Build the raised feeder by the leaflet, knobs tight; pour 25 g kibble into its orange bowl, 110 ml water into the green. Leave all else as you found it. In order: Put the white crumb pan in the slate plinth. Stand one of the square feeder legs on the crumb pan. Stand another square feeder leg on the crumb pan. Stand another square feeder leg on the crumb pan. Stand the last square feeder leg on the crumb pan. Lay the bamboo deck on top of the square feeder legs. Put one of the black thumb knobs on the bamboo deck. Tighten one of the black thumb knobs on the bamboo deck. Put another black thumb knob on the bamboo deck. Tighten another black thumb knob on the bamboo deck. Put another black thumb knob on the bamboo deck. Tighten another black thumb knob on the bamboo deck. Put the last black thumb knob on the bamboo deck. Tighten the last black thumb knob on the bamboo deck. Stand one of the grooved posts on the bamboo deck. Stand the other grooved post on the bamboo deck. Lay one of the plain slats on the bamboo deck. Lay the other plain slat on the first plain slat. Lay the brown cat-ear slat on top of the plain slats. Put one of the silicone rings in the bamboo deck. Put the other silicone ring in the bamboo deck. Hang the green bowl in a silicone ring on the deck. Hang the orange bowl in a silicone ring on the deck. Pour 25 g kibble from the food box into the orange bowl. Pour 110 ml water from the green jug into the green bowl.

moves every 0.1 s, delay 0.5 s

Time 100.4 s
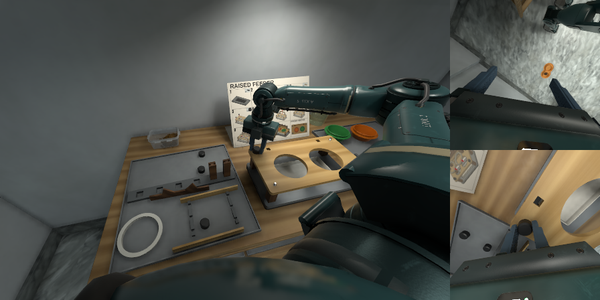C542 R532607367500600500576500435029e595542327 L388570217500600500569500428110e395547150 E466542

R500502500500532500500
hold
hold
hold
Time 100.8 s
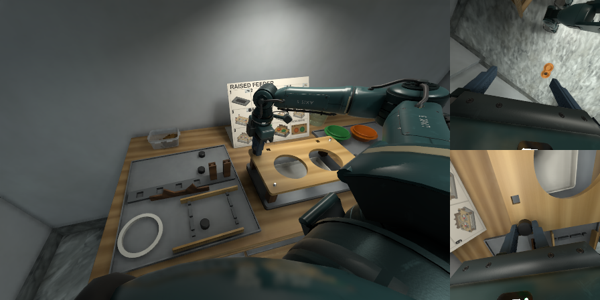C542 R532607367500600501505501400029e595542327 L388570217500600500569500428110e395548150 E466542

R500500500
hold
hold
hold
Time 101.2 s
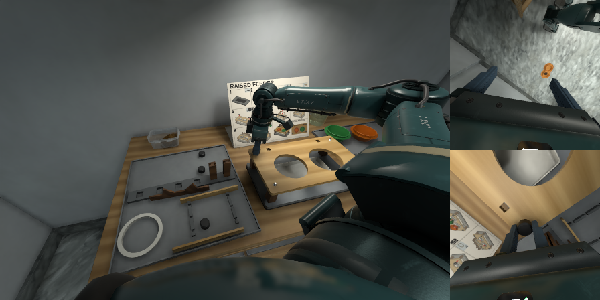C542 R532607367500600501477501403029e595542326 L388570217500600500569500428110e395548150 E466542

R500500500500500500510
R500500500500500500508
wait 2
R500501500500492500500
R500501500500471500500
R500501500499452500500
R500501500499445500500
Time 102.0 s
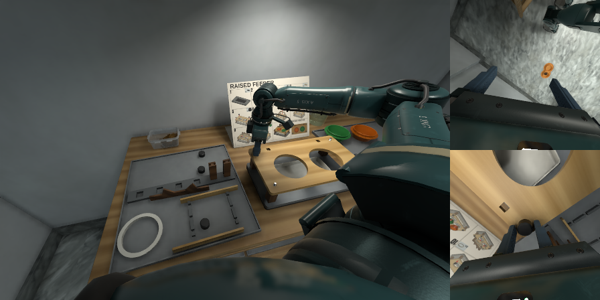C542 R532607367500600501477501403037e596542326 L388570217500600500569500428110e395548150 E466542

R500500500500445500500
R500500500500444500500
R500500500500445500500e500498501
R500500500500444500500
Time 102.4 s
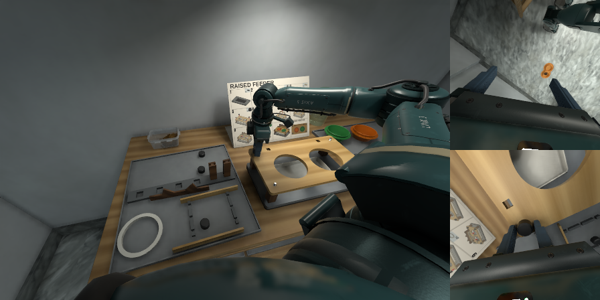C542 R532608367500600500516500401037e595542326 L388570217500600500569500428110e395548150 E466542

R500500500500444500500
R500501500500444500500
R500500500500444500500
R500499500500444500500
